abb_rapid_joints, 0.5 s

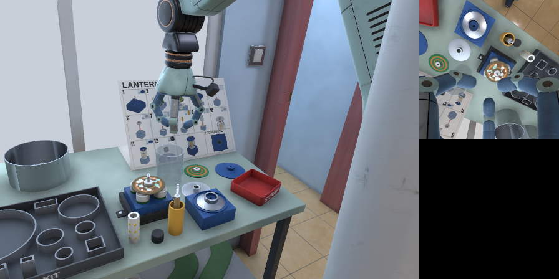R joints -14 18 98 -2 59 -78, 470 119 240, 0 0 -100, -6 100 0, 33, tips 0 -29 134, 19 11 131, -19 11 131. Torso joints 309. Camera -107 358 503, 79 -46 -41, -46 -88 10
MoveAbsJ [-14.5,18.1,97.6,-1.7,59.4,-78.2], vmax, fine, tool0;
g_MoveTo 32.5;
Set_thumb [0.0,-29.0,133.5];
Set_index [19.0,11.0,131.4];
Set_middle [-19.1,10.7,131.1];
Set_torso [308.9];

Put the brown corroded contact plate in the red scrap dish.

MoveAbsJ [-18.1,24.9,92.5,-1.9,57.8,-74.7], vmax, fine, tool0;
g_MoveTo 33.1;
Set_thumb [0.0,-24.3,132.5];
Set_index [20.9,12.1,132.7];
Set_middle [-21.0,11.6,132.6];
